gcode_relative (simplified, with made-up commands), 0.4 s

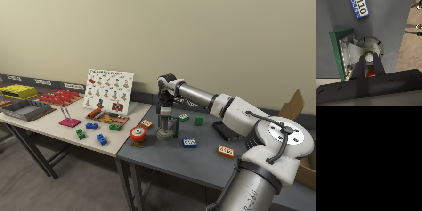R 729 -28 135, 0 0 -100, -100 4 0, 21. Base. Camera 260 1 514, 87 1 -49, 1 -100 0

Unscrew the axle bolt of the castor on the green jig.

G91 G1 X-0.7 Y0.3 Z0.5 A0.0 B0.2 C10.5 S0.0
